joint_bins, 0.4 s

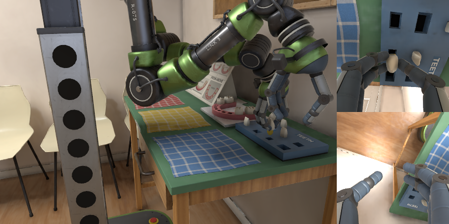R joints 43 -3 133 -14 -91 -163, 334 -496 972, 0 0 -100, -42 91 0, 35, tips 0 -26 145, 12 25 146, -12 26 146. L joints -58 32 64 -34 -74 -120, 461 -267 856, 0 0 -100, 100 -1 0, 11, tips 0 14 145, 12 -15 147, -12 -14 147. Torso joints 642. Base. Camera -52 -913 1147, 26 92 -30, 96 -28 -4

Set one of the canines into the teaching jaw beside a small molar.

128 128 128 128 128 128 70 128 128 128 128 128 128 128 128 128 128 127 134 128 122 127 0 128 128 128 128 128 128 128 128 128 128 128 128 128
